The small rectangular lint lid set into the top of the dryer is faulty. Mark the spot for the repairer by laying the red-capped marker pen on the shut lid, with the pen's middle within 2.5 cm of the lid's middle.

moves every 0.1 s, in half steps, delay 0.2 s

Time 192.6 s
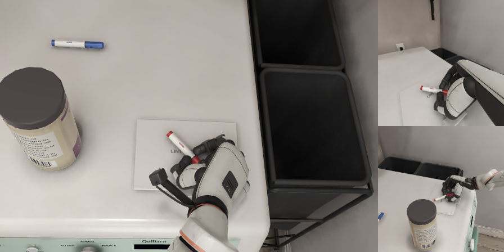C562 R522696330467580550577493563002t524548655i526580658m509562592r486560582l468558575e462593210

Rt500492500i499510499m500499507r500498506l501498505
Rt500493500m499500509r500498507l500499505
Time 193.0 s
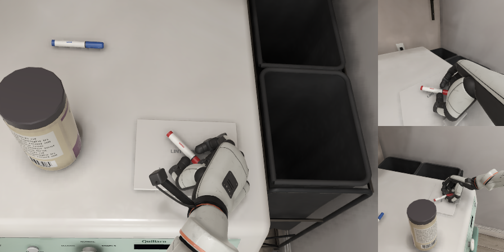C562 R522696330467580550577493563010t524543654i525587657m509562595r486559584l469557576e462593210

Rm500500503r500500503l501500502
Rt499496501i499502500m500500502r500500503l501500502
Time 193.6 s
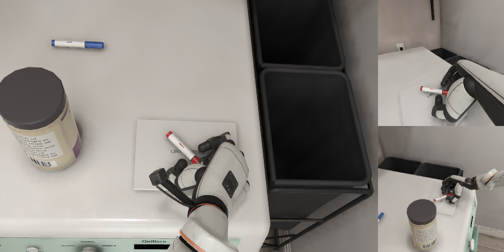C562 R522696330467580550577493563022t524534655i524593657m509562605r486558592l469557583e462593210

R499436481507500504500t496496509i498508506
R501430469512500508500t498494515i498511516
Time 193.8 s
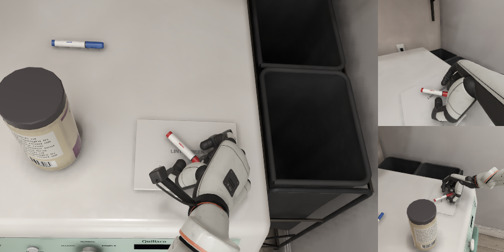C562 R522693330467580550578493563027t523531656i524596657m509562605r486557593l469557584e461592209

R501428456517500513500t503489519i498512518
R501432448521500515500t501494511
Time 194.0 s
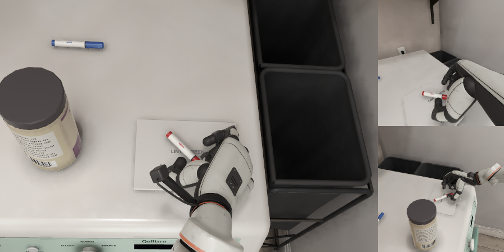C562 R522686329466578552578492562030t522530658i523600658m509562605r486557594l470556584e459590206

R500442446521498515500t501498504
R498452449516498511500t498500500i500500501
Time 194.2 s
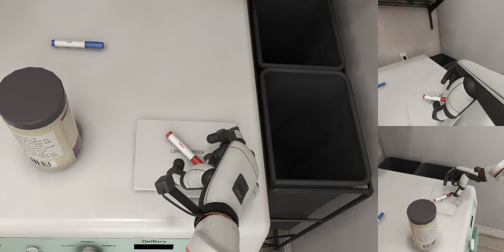C562 R522678324463573557578492562042t521523671i521610672m509562605r486557594l470556585e457588201

R499464462508498507500
R498474472t500501499
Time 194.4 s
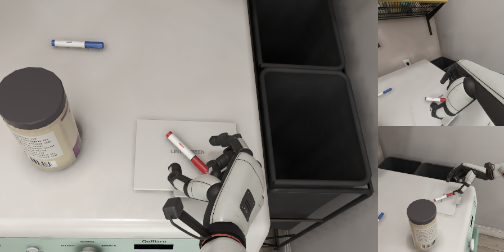C562 R522671319459567563579491561045t522520676i521612676m509562605r486557594l470556585e455586196

R499488483t501500500
hold
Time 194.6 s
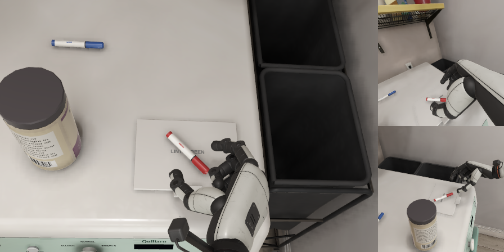C562 R522667315458563565579490561045t521521676i521612676m509562605r486557594l470556585e453585193

Rt500499500
hold
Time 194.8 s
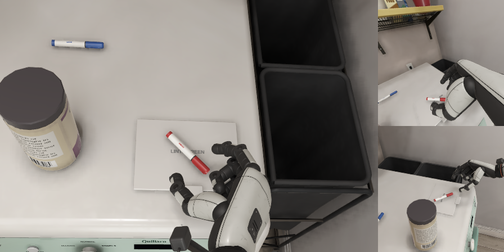C562 R522665313457563565579491561044t522521675i521612676m509562605r486557594l470556585e452584192

hold
hold
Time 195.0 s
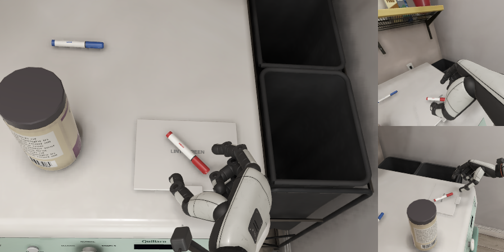C562 R522665313457563565579491561045t522521676i521612676m509562605r486557594l470556585e452584192

hold
hold
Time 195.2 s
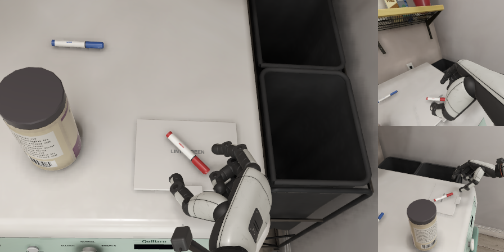C562 R522665313457563565579491561045t522520675i521612676m509562605r486557594l470556585e453584192

hold
hold
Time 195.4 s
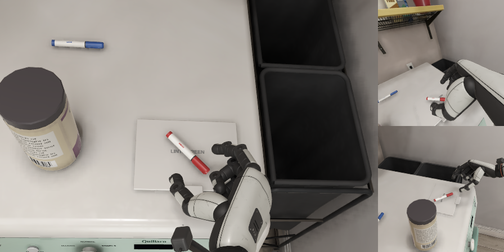C562 R522665313457563565579491561045t522520675i521612676m509562605r486557594l470556585e453584192

hold
hold
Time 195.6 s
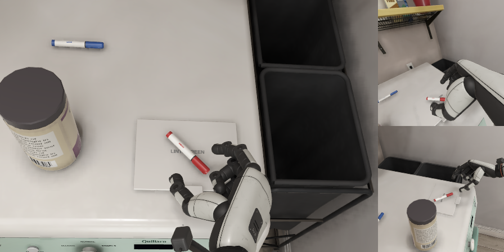C562 R522665313457563565579491561045t522520675i521612676m509562605r486557594l470556585e453584192

hold
hold
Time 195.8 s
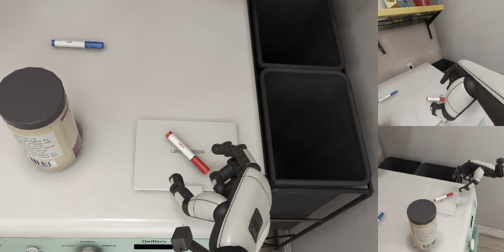C562 R522665313457563565579491561045t522520675i521612676m509562605r486557594l470556585e453584192

done
